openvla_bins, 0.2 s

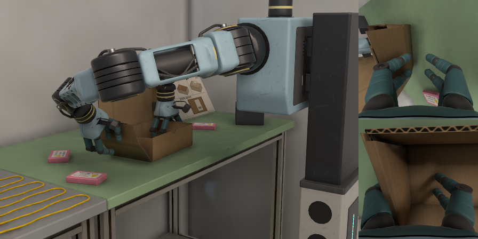R -39 65 1650, 4 97 25, -53 23 -82, 65, tips 18 -42 132, 19 39 131, -19 41 131, -19 -40 131. L -196 67 1390, 34 58 74, -41 80 -44, 27, tips 18 22 131, 19 -21 131, -19 -21 131, -19 22 131. Base. Camera 417, 0 -98 -20

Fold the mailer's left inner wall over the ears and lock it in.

128 128 128 128 128 128 151 128 128 128 128 128 128 128 128 128 128 128 128 140 114 145 133 127 136 63 128 128 128 128 128 128 128 128 128 128 128 128 128 128 128
